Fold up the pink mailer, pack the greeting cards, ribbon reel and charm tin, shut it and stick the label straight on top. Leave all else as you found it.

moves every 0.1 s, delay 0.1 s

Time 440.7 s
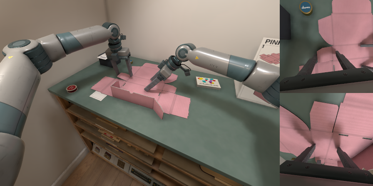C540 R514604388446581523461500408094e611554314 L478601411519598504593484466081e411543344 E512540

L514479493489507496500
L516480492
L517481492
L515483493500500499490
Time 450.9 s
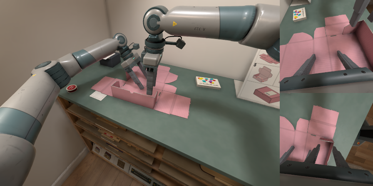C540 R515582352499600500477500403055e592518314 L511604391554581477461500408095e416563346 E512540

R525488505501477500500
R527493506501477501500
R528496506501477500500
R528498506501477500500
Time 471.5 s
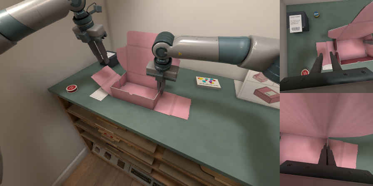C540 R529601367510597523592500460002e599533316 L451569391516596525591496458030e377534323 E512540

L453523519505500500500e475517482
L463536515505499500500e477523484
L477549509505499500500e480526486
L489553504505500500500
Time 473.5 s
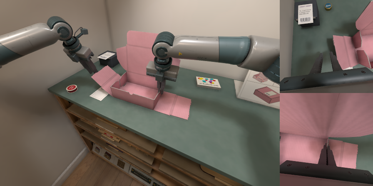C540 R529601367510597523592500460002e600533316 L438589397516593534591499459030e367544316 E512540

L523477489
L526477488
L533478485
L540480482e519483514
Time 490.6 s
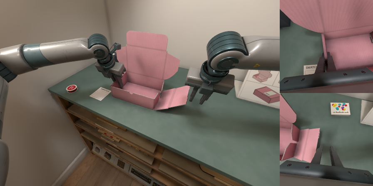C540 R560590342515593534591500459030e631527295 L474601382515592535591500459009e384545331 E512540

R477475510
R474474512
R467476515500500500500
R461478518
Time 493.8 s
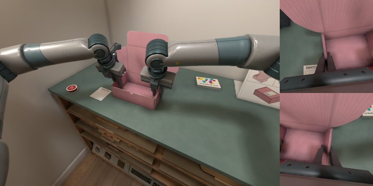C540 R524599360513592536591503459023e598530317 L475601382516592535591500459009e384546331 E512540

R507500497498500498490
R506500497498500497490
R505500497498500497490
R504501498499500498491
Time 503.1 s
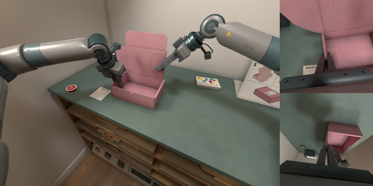C540 R523574381439574527459499409008e623544305 L474602382516593534591500459029e383546330 E512540

hold
R501498498 L501497498
L500494498
L498478494500501500500
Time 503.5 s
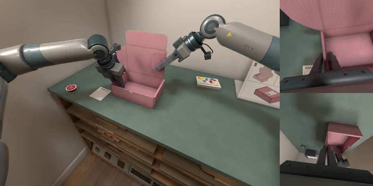C541 R523574381439574528459500409008e623544305 L474602381516593534591499459030e383546330 E512540

L496461490500502500500
L496455488501508498500e489482490
L496460489502515497500
L495467493502520495500
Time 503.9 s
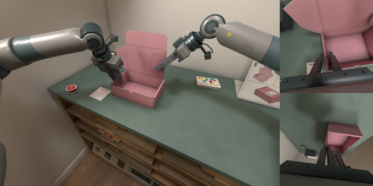C541 R523574381439574527459500409008e623544305 L473589378520592533587498452030e380541327 E512540

L494472497502522495500
L492474504502523494500
L490478511502523494500
L488483517502523494500
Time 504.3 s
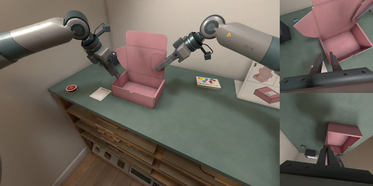C541 R523574381439574527459500409008e623544305 L470580379535590528571494430030e374542322 E512540

L486488521502523495500
L486491523502523495500
L487491523503522495500
L487492523503522494500
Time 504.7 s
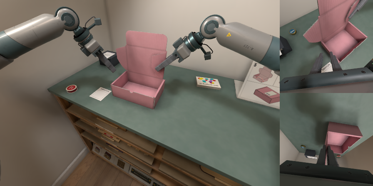C541 R523574381439574527459500409008e623544305 L465577387547587518549492413030e373545321 E512540

L488491524503522494484e510504509
L490493525502523495500
L494493527503523495500
L499494527503523495500
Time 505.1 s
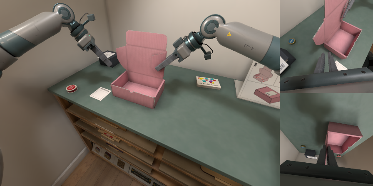C541 R523574381439574527459500409008e624544305 L461574396556583506523492403014e377546325 E512540

L504496527503522495500
L508498526503522495500
L511499526503522495500
L514499524503522495500
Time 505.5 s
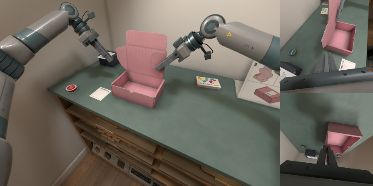C541 R523574381439574527459500409008e623544305 L463573406561579493496494400014e391546335 E512540

L515499522502521496500
L517499516502519496500
L519499510502517496500
L522499503502516497500
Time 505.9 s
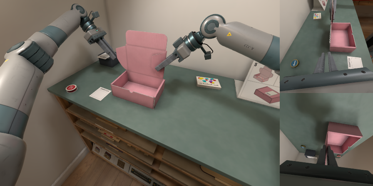C541 R523574381439574527459500409008e623544305 L468573413563575479472497404014e413543344 E512540

L530499493502513498500
L536499483502510499500
L522499477e482509498
L504499475501503500509
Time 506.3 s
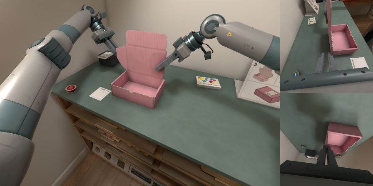C541 R523574381439574527459500409008e623544305 L478574409561574473460499408014e420543346 E512540

L493499476
L494499477500500499514
L500499478
L506499478499500500506
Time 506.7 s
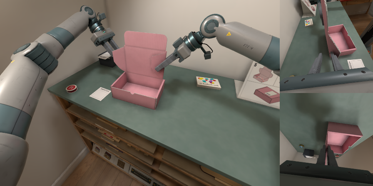C541 R522574380438575525462499407009e623545305 L476574403561574473459500409036e408547343 E512540

L513499479
L518499479
L521499481
L522499484500500500497
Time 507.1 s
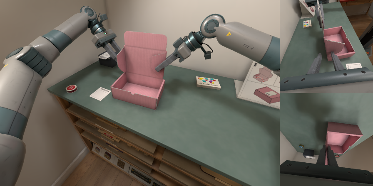C541 R523574381439575526460499408008e623544305 L481574396561574472459500409042e404549341 E512540

L524498488500500500500
L524499492500500500490e511500504
L523499496e514497505
L522499498
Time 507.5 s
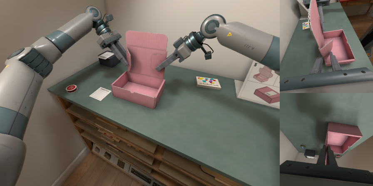C541 R523574381439575527459500409008e623544305 L489574394561574472459500409029e406549342 E512540

L515499499
L508499499
hold
L500499499500500500472
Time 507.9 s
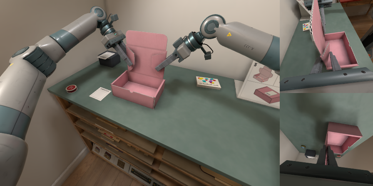C541 R523574381439575528458500409008e623544305 L492574394561574472459499409028e408548343 E512540

hold
hold
hold
hold
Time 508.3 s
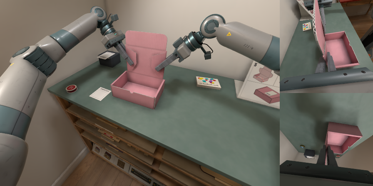C541 R522574380439575526460499408008e623544305 L492574394561574472458500409009e408548343 E512540

hold
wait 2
R506499493500502500524 L492499498499499500524
R512499486500502500534 L483499498499499500533
R520499480501501500500 L474498501
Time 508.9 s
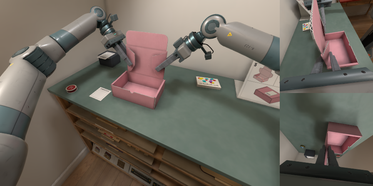C541 R524574379439575527459499409042e625544303 L490574394561574472459499409042e407549342 E512540

R525497480 L471496505
R529488483e521497482 L470488509
R529478485e518491483 L471478511
R528469486e515487484 L473469510
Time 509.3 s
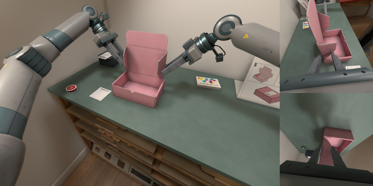C541 R533571373439574528459500409042e633543297 L480571397561574472459499409042e405547341 E512540

R528469487499500499500e511486487 L472468509501499500500
R534481497497499493500e501485496 L470480502500493502500
R541497509494497486500e490481505 L466493494499486504500
R545508517493497481500e481479513 L463504488498480506500
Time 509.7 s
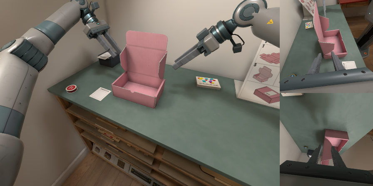C541 R544564372444579525460500409042e635538294 L469563399562575476466498406042e400543339 E512540

R546512520492497478540e475480517 L462507485498478506500
R548512520492497478540 L463507484497478506500
R549513520492497477540 L463507484497478506540
R550513520492497477538 L463508484497478506540e459501471
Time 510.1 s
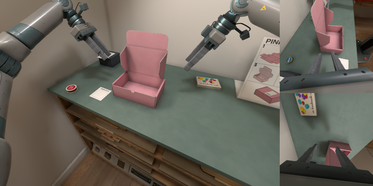C541 R561568380464592515464501407089e627531299 L457566394560579490492494401056e382545329 E512540

R550513520493497477500 L463508484498478506531
R550513520493497477500 L463507484498478506500
R550513520493496477500 L464507484497478506500
R549514520492496477500 L464508484497478507500
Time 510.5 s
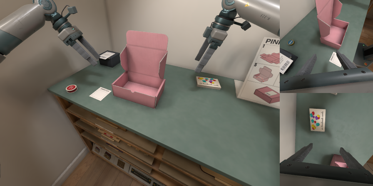C541 R578573387488599506468502405120e616527306 L444569389555583504519492402087e368545317 E512540

R549516520492497477500 L464508485497479507500
R546522518493497477500 L463507485498479507500
R543528515493497477500 L463507485498478506500
R535538510494497479500 L463507484497478506500
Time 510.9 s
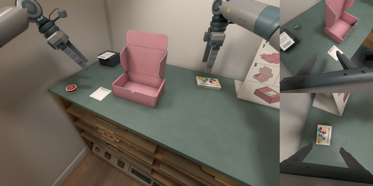C541 R593580394514599496472500404120e602528314 L431572384546587515545491411087e359546307 E512540

R526543505495497482500 L464507484497478506500
R516534502497498488500 L464507484497478507500
R508519500 L464507484497478507500
L464509485498478507500
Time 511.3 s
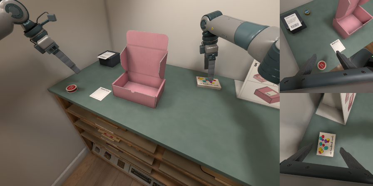C541 R600592395529595492475499403120e596534317 L418575379534591523567493426087e353547297 E512540

L465511486498478506500
L468518488498478506500
L473525491497479506500
L482534495497481506500e496503492
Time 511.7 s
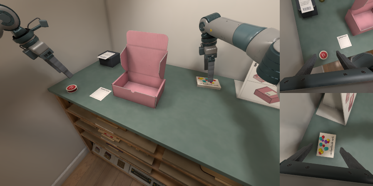C541 R600592396530595492475500403120e597534317 L407581375521594528585496447087e349549291 E512540

L490538499498485505500
L496529500499490503500
L499515500
hold
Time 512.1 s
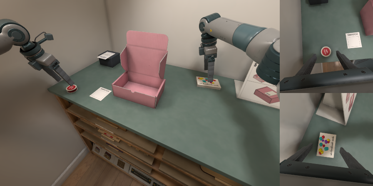C541 R600592396530595492475500403120e597534317 L404592375513595528591499459087e348550289 E512540

hold
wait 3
R501499497
hold
hold
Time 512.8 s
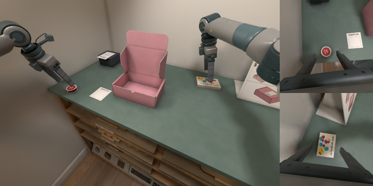C541 R600592395530595492475500403120e597534317 L404592375513595528591499459087e348550289 E512540

hold
R500499498
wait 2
R504512497
R507524496
R509529495
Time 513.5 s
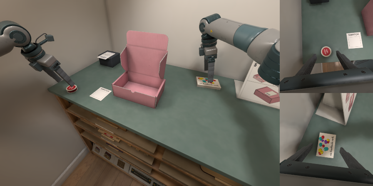C541 R601595395530595492475500403120e599536317 L404592375513595528591499459087e348550289 E512540

R507524496
R505517497
R504512497
R503509498
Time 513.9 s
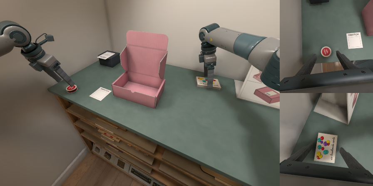C541 R603603394530595492475500403120e602539316 L404592375513595528591499459087e348550289 E512540

R503507498
R502505498
hold
hold
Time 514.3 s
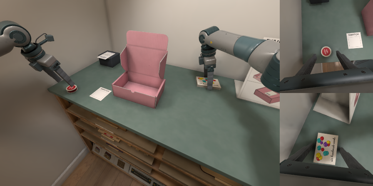C541 R603605394530595492475500403120e603540316 L404592375513595528591499459087e348550289 E512540

R501499498500500500493
hold
hold
R500499498501500500493
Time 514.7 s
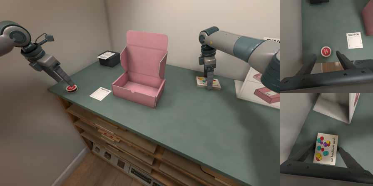C541 R603605394530595492475500403113e603540316 L404592375513595528591499459087e348550289 E512540

hold
R500499499500499500493
hold
R501500499500500500493
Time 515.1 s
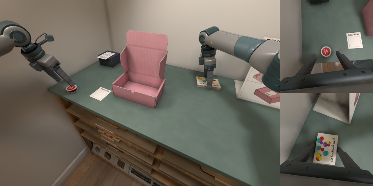C541 R603605394530595492475500403099e603540316 L404592375513595528591499459087e348550289 E512540

R501500498
R501499498500500500493
hold
hold
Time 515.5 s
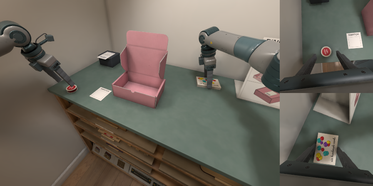C541 R603605394530595492475500403089e603540316 L404592375513595528591499459087e348550289 E512540

hold
R500499498500500500493
R501499498501500500504
hold
hold
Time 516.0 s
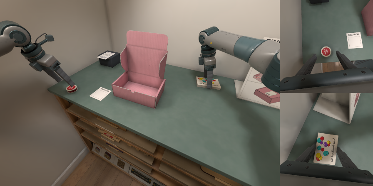C541 R603605394530595493475500403089e604540316 L404592375513595528591499459087e348550289 E512540

hold
R500499499
hold
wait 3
R501477498500500500490
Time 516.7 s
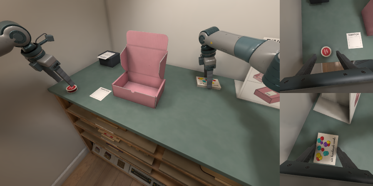C541 R603605394530595493475501403089e603540316 L404592375513595528591499459087e348550289 E512540

R500456497
R496441493500496500500
R490442487500492500500
R481455477500486500500
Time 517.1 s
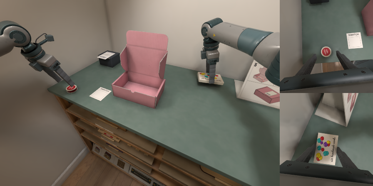C541 R602591393530595494478501403088e603531314 L404592375513595528591499459087e348550289 E512540

R474470467499482500500
R467484460499479500500
R463492456499478501500e528485479
R461496455499477501500e522479479
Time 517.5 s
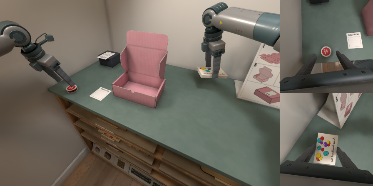C541 R593581383532595501499501400088e614524306 L404592375513595528591499459087e348550289 E512540

R461498454499477501500e517479481
R461498453499477501500e513483484
R461498453499477501500
R461498454499477501500
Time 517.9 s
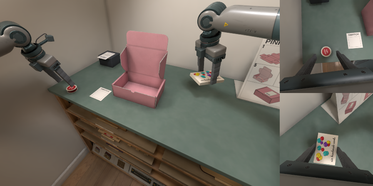C541 R580580368531595510527501404088e620517300 L404592375513595528591499459087e348550289 E512540

R461498454498477501500
R461498454498477501500
R460498454499476501500
R460498455499476500500
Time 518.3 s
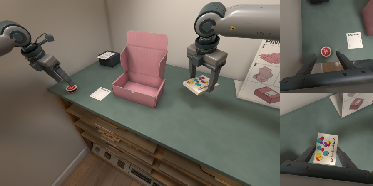C541 R567580352527595517552500415088e622515297 L404592376513595528591499459087e348550289 E512540

R459498456499476500500e493491501
R455498464499477500500e484491507
R450499473499477501500e478493512
R446499490499477501500e470496518
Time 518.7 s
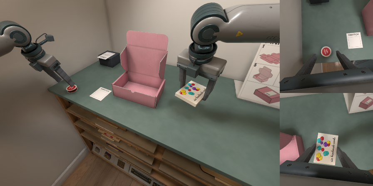C540 R552579339522595524574500432088e618512299 L404592376513595528591499459087e348550289 E512540

R445499504499477501500
R445499515500480501500
R444500521500484501500
R443500524501490500500
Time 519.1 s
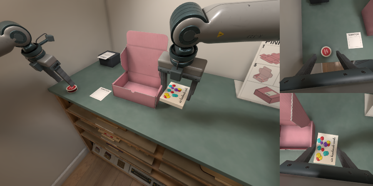C540 R533579341515595527588500453088e605512306 L404592376513595528591499459087e348550289 E512540

R441499525
R441499526501498500500
R442499527e441501517
R450501535
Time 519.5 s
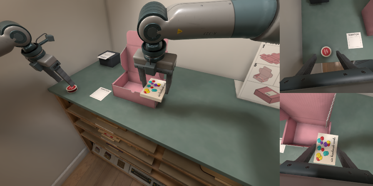C541 R513579349513595527591499459088e585512314 L404592376513595528591499459087e348550289 E512540

R460503543
R478506552
R495508556
R505506543
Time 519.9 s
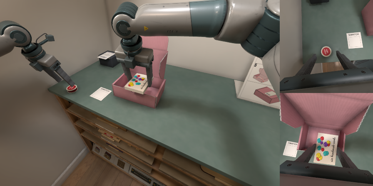C541 R500581364513595527591499459088e571517318 L405592376513595528591499459087e349550289 E512540

hold
hold
hold
hold
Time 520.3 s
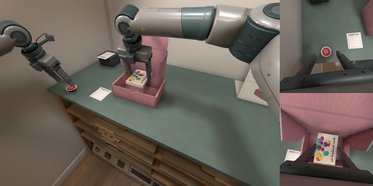C541 R501582373513595528591500459088e570518318 L405592375513595528591499459087e348550289 E512540

R501499500
hold
R501507499
R502524499
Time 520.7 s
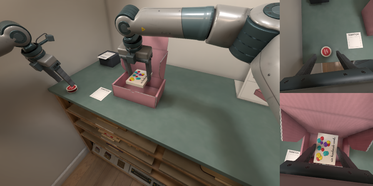C541 R501582373513595528591500459088e570519318 L405592375513595528591499459087e348550289 E512540

R502537500500500501500
R502542500
R501536499
R501528498500499500500
